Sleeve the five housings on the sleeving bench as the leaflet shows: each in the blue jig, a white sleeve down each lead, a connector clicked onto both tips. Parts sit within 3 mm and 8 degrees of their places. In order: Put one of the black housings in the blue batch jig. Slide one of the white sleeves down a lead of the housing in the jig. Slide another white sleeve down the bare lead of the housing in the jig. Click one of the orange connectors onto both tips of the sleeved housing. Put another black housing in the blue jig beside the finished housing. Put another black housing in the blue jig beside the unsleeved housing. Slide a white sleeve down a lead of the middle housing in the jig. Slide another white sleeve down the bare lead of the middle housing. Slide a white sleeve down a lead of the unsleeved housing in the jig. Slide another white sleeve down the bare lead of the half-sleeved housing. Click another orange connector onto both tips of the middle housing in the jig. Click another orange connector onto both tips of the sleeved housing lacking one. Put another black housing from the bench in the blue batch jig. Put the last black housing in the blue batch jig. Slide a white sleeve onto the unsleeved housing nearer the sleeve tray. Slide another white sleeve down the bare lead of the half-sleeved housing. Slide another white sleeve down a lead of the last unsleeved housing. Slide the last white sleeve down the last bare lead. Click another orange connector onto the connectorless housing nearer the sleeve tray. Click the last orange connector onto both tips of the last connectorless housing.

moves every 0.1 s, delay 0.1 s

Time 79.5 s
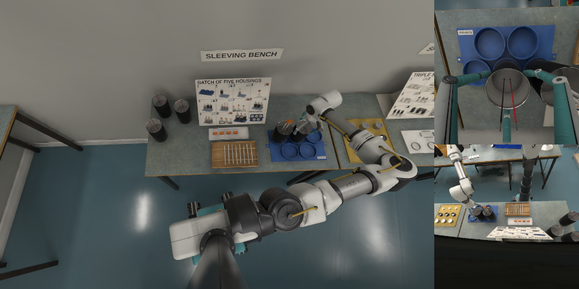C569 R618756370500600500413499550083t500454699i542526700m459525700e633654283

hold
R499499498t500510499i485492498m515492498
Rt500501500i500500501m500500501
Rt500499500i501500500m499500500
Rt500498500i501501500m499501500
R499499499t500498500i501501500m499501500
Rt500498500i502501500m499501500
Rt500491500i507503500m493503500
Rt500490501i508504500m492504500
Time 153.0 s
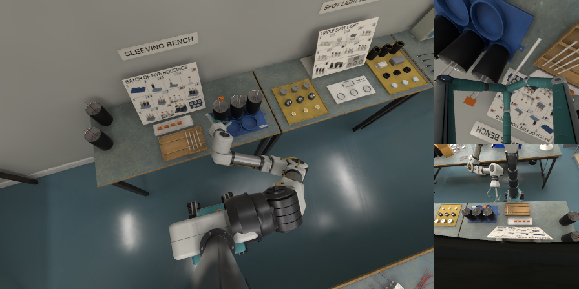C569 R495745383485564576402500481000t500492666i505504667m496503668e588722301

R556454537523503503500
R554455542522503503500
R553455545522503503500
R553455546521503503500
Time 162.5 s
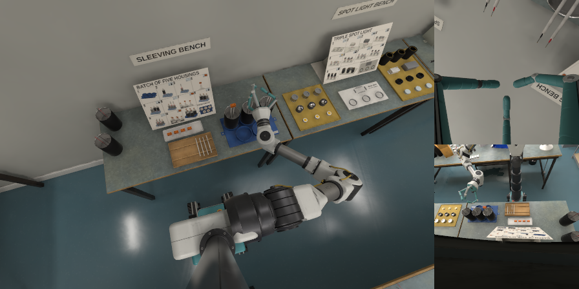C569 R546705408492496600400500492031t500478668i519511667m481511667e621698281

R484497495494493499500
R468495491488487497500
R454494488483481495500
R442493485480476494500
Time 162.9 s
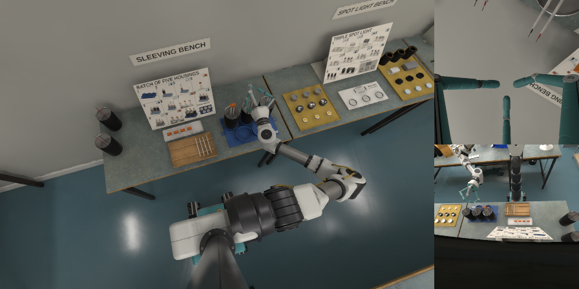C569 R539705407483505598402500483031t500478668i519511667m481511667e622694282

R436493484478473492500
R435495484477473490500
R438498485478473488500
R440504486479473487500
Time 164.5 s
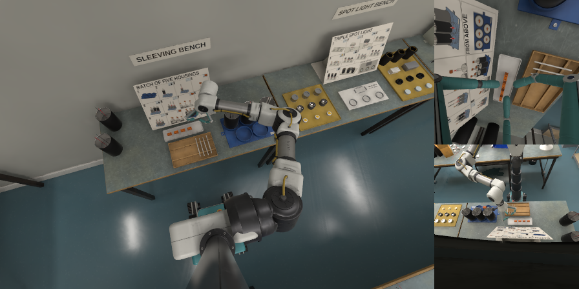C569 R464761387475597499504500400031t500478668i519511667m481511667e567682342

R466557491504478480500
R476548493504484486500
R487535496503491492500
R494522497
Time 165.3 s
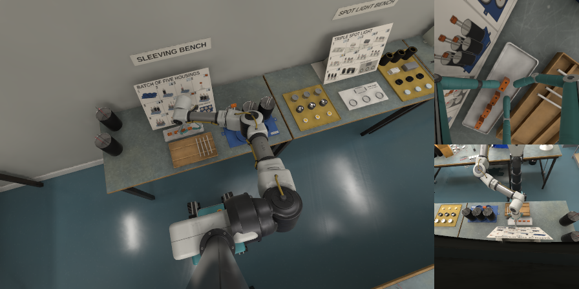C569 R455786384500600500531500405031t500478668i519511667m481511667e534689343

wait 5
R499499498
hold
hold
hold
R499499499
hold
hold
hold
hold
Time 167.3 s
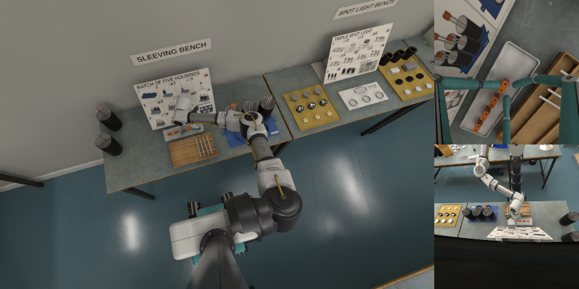C569 R455788384500600500531500405026t500480667i516509666m483510666e534690343

R499503499t500505498i495497498m506497498
R500503499t500503501i498499501m503498501
R500503499t500502499i497498499m503498499
R500504499t500506497i493496497m506496497e497499500
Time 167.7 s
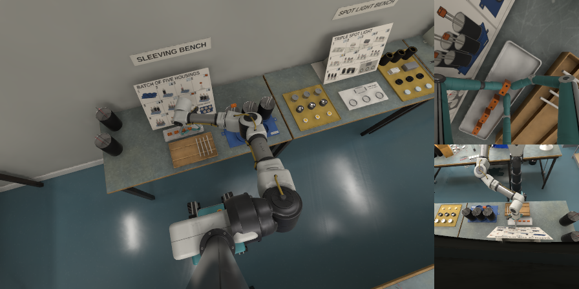C569 R455789384500600500531500405019t500484667i513508666m487508666e533691342

R500504499t500511493i487493492m512493492
R500503499i489493494m510493494
R500503498t500512495i491492495m509492495
Ri495491497m506491497
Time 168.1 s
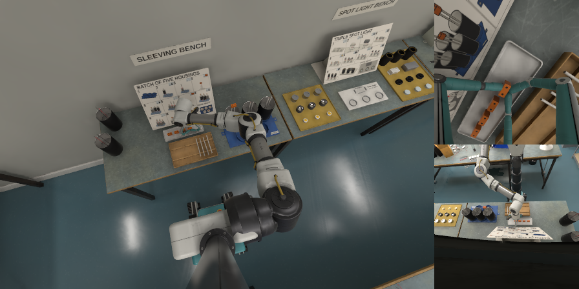C569 R455791384500600500531500405010t500486664i506507663m493507663e533691343

hold
Rt500511495i496490497m505491497
hold
hold
R500499499t500517490i490487492m510487492
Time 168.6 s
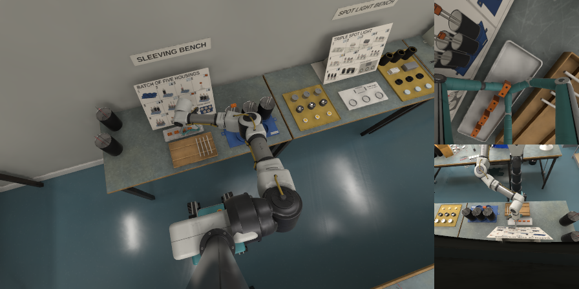C569 R455790384500600500531500405009t500486665i506507664m494507664e533691343

R501493499t500518489i489486491m511486491
R504483500t500519489i489485490
R510470501t500517491i486488488m514488488
R520456503499500499500
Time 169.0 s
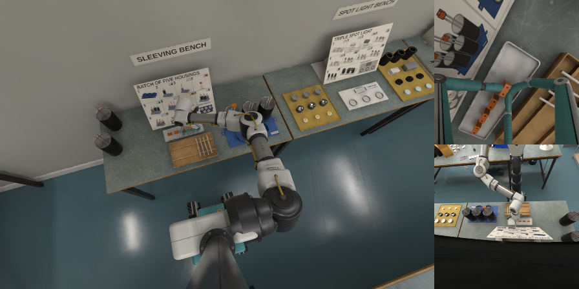C569 R456788384500600500531500405007t500487663i505507665m495507664e534690343

R530447505498500499500
R540439507497501499500
R547436508496501499500
R551434509496501499500e547464507
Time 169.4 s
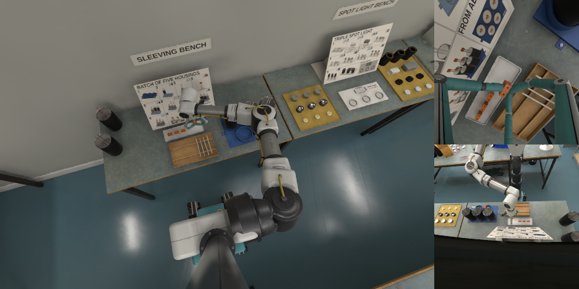C569 R466770386500600498530498405008t500488663i505508665m495508664e545683346

R553434509496501498500
R553434508
R553434508496501498500
R554439509496500498500
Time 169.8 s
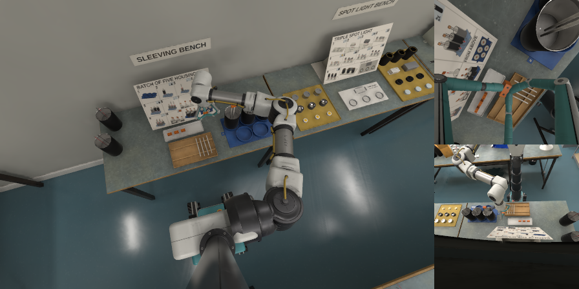C569 R484748389501600495529495404008t500488663i505508665m495508664e561671348

R557445510496500498500
R563458511496500499500
R569470511496501499500e541482487
R575483512496501499500e543486483
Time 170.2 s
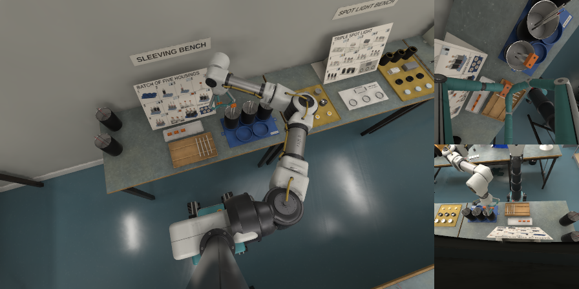C569 R504731392502600491529491405008t500488663i505508665m495508664e575662345

R578491513497501498500
R578497513497501498500
R573501512497501498500
R560505509
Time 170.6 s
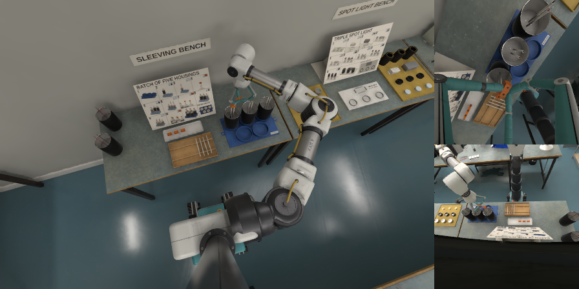C569 R530728397503599487528487405008t500488663i505508665m495508664e589658339

R544507507498500499500
R526507504
R512506501
hold
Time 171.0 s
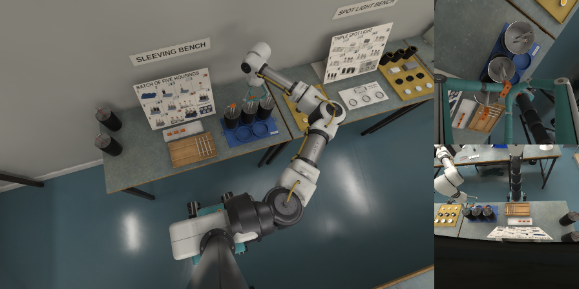C569 R544731399504599485527484405008t500488663i505508665m495508664e595658335

hold
hold
R499499499
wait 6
R499499499
R499500499
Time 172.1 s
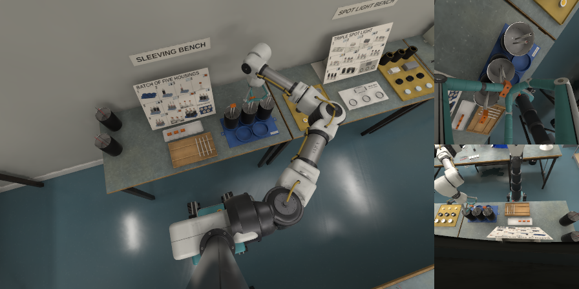C569 R545732399504599485527484405008t500488663i505508665m495508664e595659335

R500503499
R500505499
R500506499
R499506499500500499500
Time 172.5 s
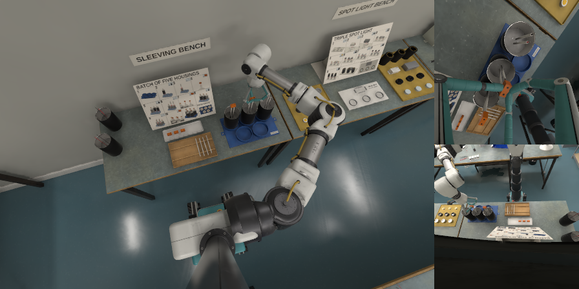C569 R545733400504599485527484405008t500488663i505508665m495508664e595659335

R498505499499500497500
R498503499499500496500
hold
hold
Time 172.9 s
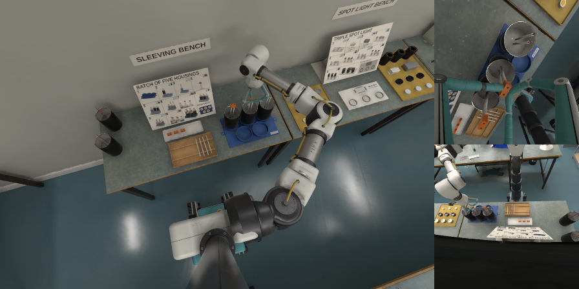C569 R545735400507598484527483405008t500488663i505508664m495508664e593660336

hold
R499501498
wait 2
R499503498
R500506498
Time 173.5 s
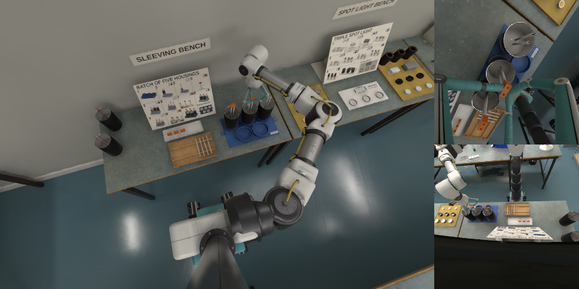C569 R545735400508598484527482405008t500488663i505508664m495508664e593660336

R500510498
R499513499
R499514498
R499514498e498503501
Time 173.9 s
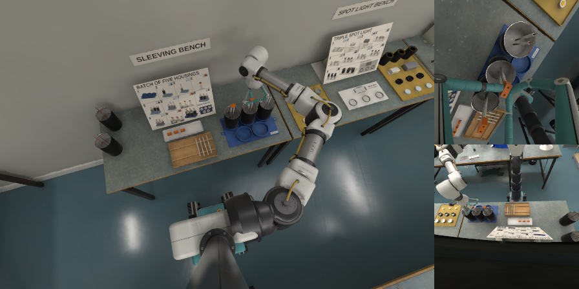C569 R545736400507598484527483405008t500489662i505508664m496509664e593661337

R499510498
hold
hold
hold
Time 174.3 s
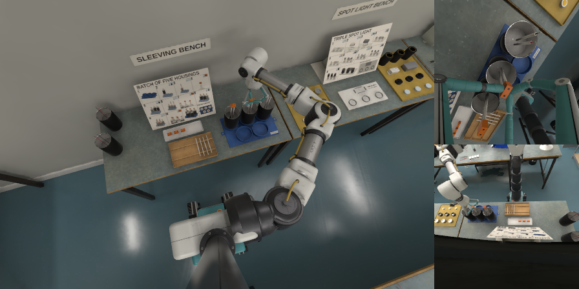C569 R545738401508599485527483405008t500489661i505509663m496509663e593661338

hold
R500504497
R500500497t500513495i486487490m513488491
R500499497t500508498i492491494m508491494
Rt500499503i503497500m497497500
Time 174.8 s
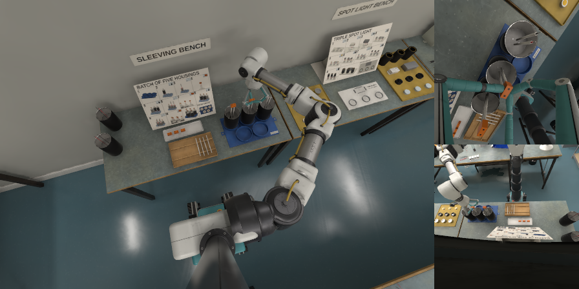C569 R545738401508598484527483405008t500489661i505509664m496509663e593661337

Rt500492506i511502504m489502504
Rt500491505i513502503m487503504
Rt500492504i513502504m487502504
R499498499t500497501i505500501m495500501
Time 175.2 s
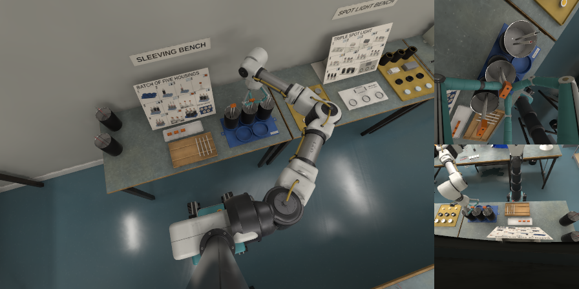C569 R545738400508598484527482405022t500482667i514510667m486510667e593661336

Rt500501500i500499500m500499500
Ri498500499
hold
Ri499500500
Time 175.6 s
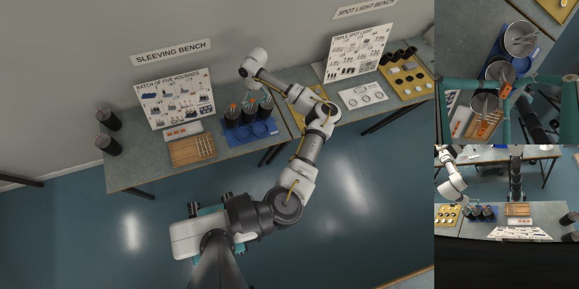C569 R545738400508598484527482405028t500480668i518510667m482510668e593661336

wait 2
R499495499
R498490500t500498500i502501500m498501500
R496480499
R492471497
R482466490501500500500
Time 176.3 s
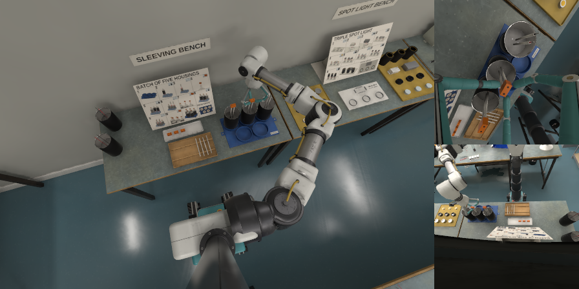C569 R545735400508598484527482405031t500478668i519511668m481511668e593660336

R469468483502500501500
R453476473502500501500e494494504
R441486465502500501500e489496507
R433493459502500501500e485499509
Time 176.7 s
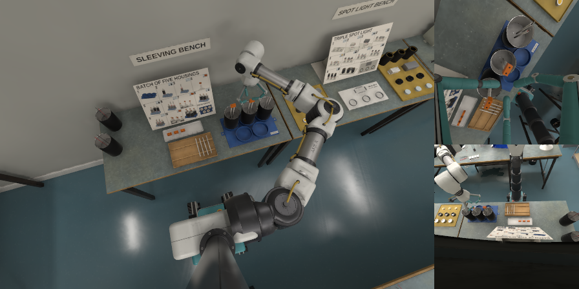C569 R536725396507599486527484405032t500478668i519511668m481511668e592657337

R430497457502500501500e482502510
R428498459502500502500e475504513
R427498465502500502500e467503516
R426499476502500502500
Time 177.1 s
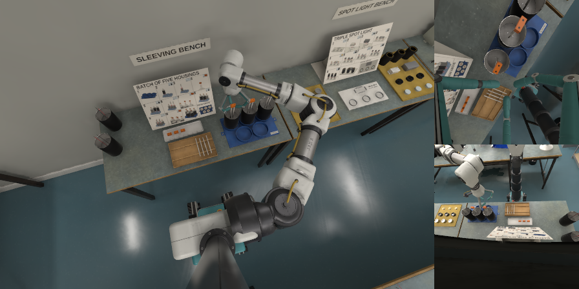C569 R513724383506599489527487405032t500478668i519511668m480511668e586657341

R424499489502500501500
R423499502502500501500
R422501511502499502500
R426508515503499502500
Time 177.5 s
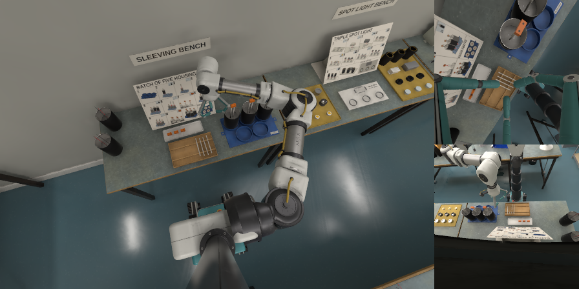C569 R488724378505599491527490404032t500478668i519511668m480511668e568657348

R433518513503500502500
R444535508503500502500e450515503
R454549503504500502500
R463563498
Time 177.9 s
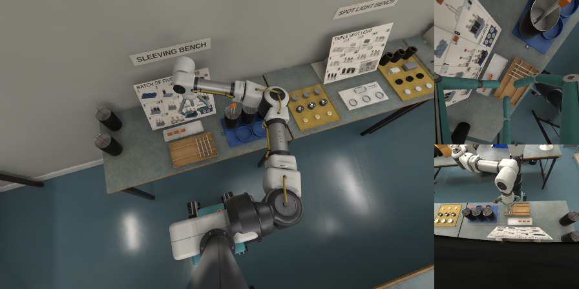C569 R465729383503600493528492404032t500478668i519511668m480511668e547660351

R468571494504500502500
R470575493
R472576492504500502500
R474573492
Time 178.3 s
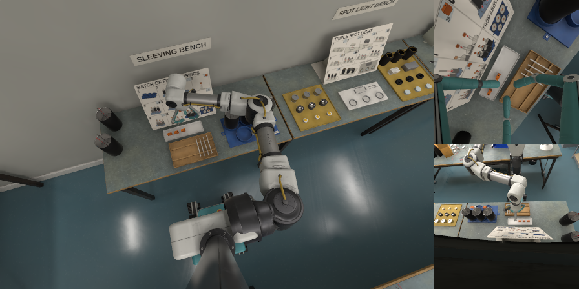C569 R454752383502600496528496404032t500478668i519511668m480511668e537672349

R477569493503499502500e474534486
R482559494e477527487
R487548496
R493533497502500501500
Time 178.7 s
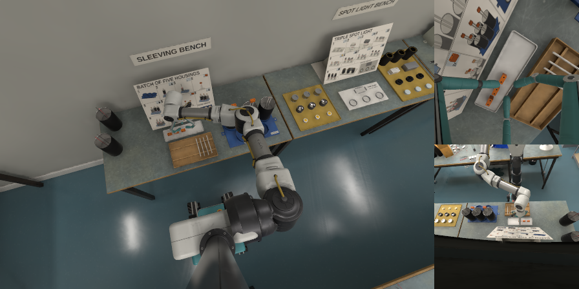C569 R446776381501600498529498404032t500478668i519511668m480511668e527683345

R497521499
R499510499
hold
hold
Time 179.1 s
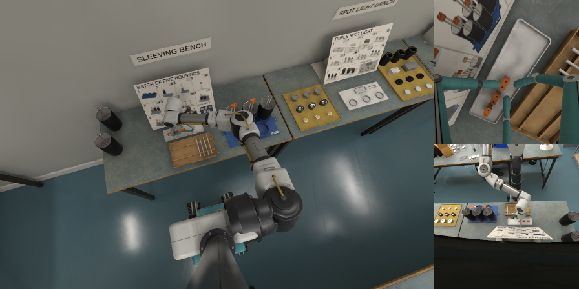C569 R444785381500600499529499404032t500478668i519511668m480511668e524688342

hold
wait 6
R501502498500499500500
R502505498t500502500i498499500m502499500
R502507498t500503498i497498498m504498498
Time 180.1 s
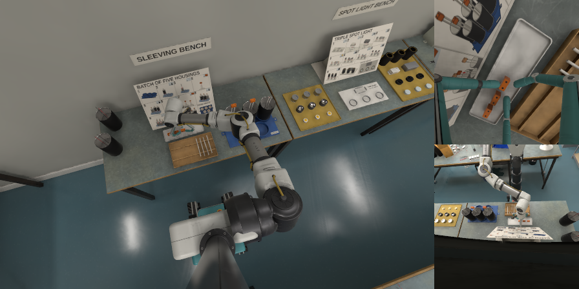C569 R444786381500600500529500404032t500478668i519511668m480511668e524688342

R501506499t500502500i498499500m502499500
R500504499t500502499i498499499m502499499
R499504499t500505498i494497498m505497498
R499503499t500500501i500500501m500500501
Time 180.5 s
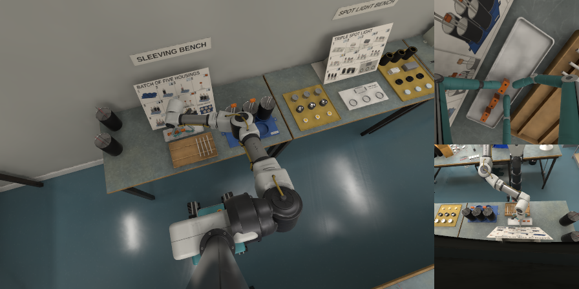C569 R445788381500600500529500404026t500481667i517510667m483510667e524689342

R500504498t500503499i497498499m504498499
R500504498t500508496i492495496m509495496
R500504499t500513493i486492492m515491492
R499503499m511492493
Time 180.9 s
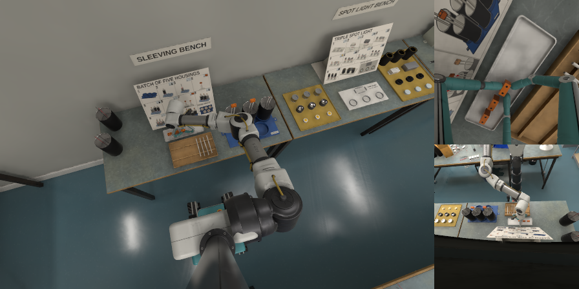C569 R445790381500600500530500404016t500485665i512508665m489508665e524690341

Rt500512495i491491495m508491495
R500502499i495491497
Rm505491496
Rm505490496
hold
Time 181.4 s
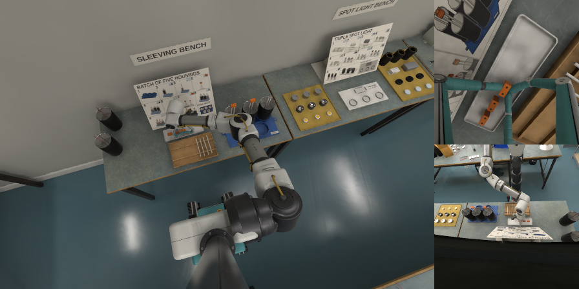C569 R444790381500600500530500404009t500486665i506507663m494507664e523690342

Ri496490497
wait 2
R500498499t500518489i491486493m510486492
R501493499t500520488i490485492m511485491
R506482499i489485491m511485490
R513471499t500517490i486488488m514488487
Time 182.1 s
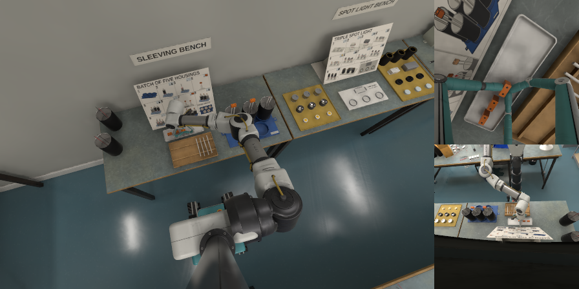C569 R445790381500600500530500404008t500487664i505507665m495507665e524690342

R527459498499500499500
R540452497
R553446497498500499500e560471514
R562445496497500499500
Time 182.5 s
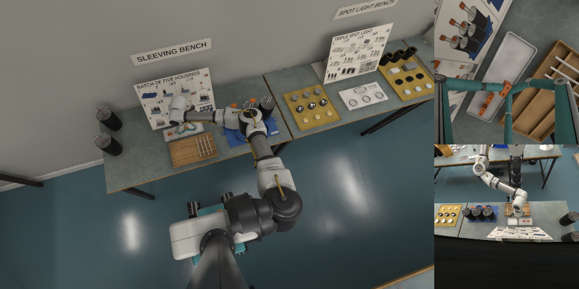C569 R453778380500600499529499404008t500488663i504508664m495508665e535685345

R566443497497500499500
R568443496496500499500
R568443496
R568443496496500498500
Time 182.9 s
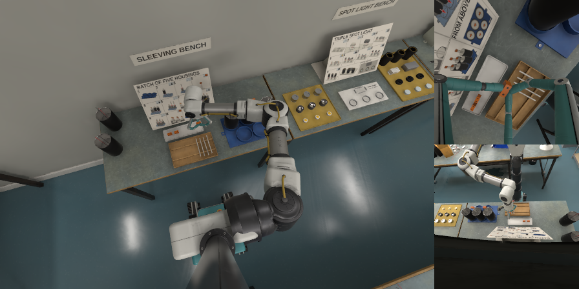C569 R474760379500600497529497404007t500488663i504508664m495508664e558675347

R568443496496500498500
R568445497496500498500e555469485
R568449501e554471481
R569456506497500498500e549475479
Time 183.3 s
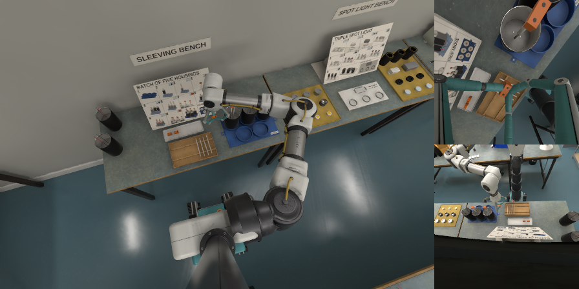C569 R497741378501600494529494405008t500488663i504508664m495508665e579665343

R571467515496500498500e542481479
R574478523e537486479
R575488532496500499500e529491482
R577494536497500499500e524494484
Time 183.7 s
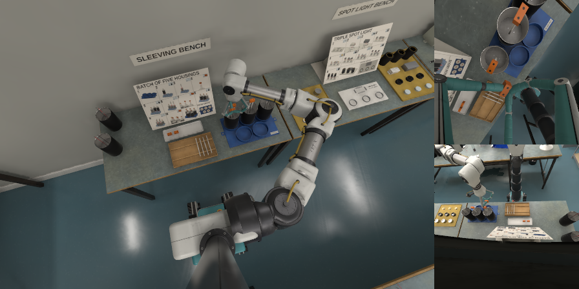C569 R520729382503600491529490405008t500488663i504508664m495508665e594658336

R577497539497501499500
R577499539498501498500
R574500538498500498500
R569502535
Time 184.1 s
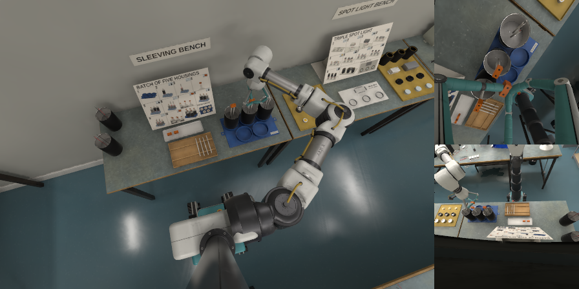C569 R546728395503599487528486405008t500488663i504508664m495508665e600656331

R557504528499500499500
R543506521e496499504
R526506512500500499500e496500503
R512506505
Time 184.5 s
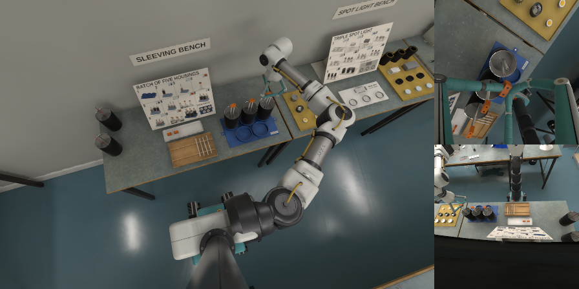C569 R567730405503599484528484405008t500488663i504508664m495508665e600656331

hold
R500501499
hold
hold
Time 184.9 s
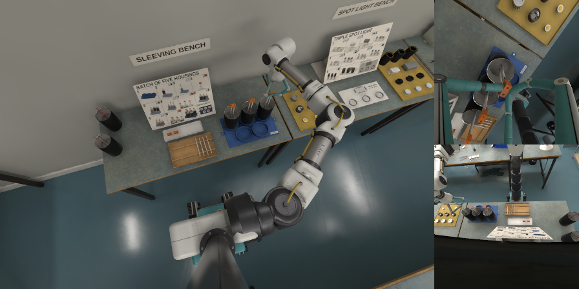C569 R571732407504599484528484405008t500488663i504508664m495508665e600656331

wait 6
R499499498
R499500499500499500500
R499503499
R499505499
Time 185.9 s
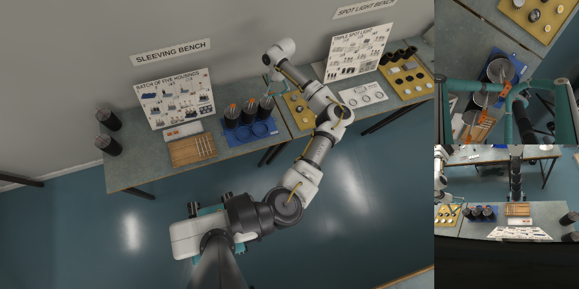C569 R571732407504599485529484406008t500488663i504508664m495508665e600657331

R499506499500499500500
R499506499
R499505498
R499504498
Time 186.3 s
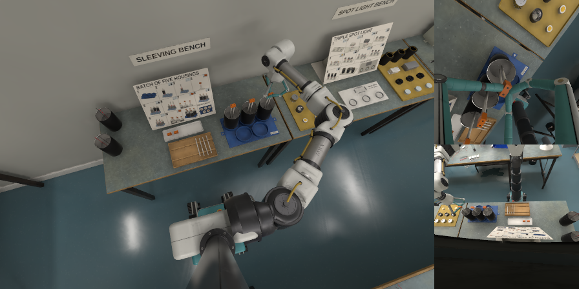C569 R571735407504599484530484406008t500488663i504508664m495508664e600657332

hold
hold
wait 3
R499501498498500499500
R499502499497500499500
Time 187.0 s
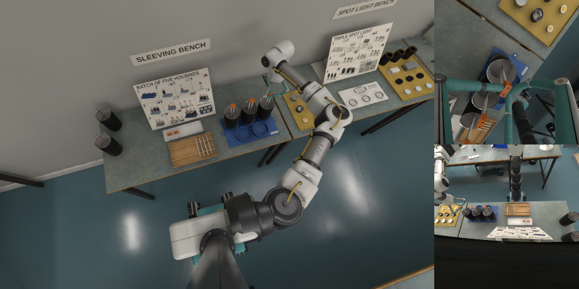C569 R571735408504599485530484406008t500488663i504508664m495508664e600658332

R499505499496500498500
R499508499
R499510498498500499500
R500512498
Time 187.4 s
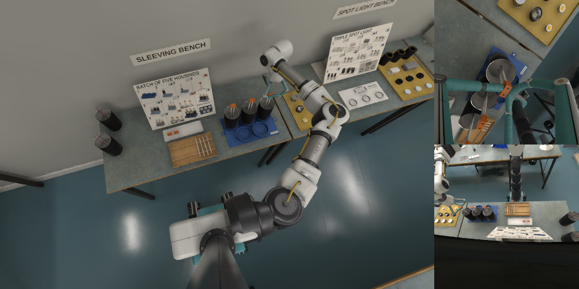C569 R571736408506598482530481406008t500488662i504508664m495508664e597658334

R500513498
R500513498
R500510498
hold
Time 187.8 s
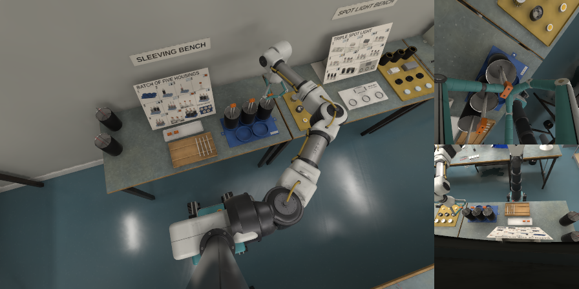C569 R571738408506598481530480407008t500489661i504509663m495509663e597659335

hold
hold
hold
R500505497
R500501497t500514495i487488491m514487490
